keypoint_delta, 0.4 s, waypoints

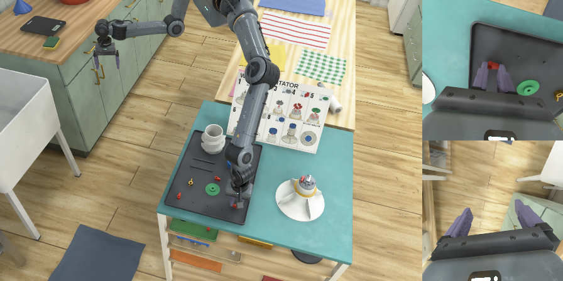R -492 1165 1520, -2 99 -15, -99 -4 -15, 94. L 154 1212 735, 0 100 1, -97 0 24, 24. Base. Camera 1238, 3 75 66, 100 -4 0

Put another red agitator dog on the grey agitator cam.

R500500500 L524446508508499495493499498 B500500500
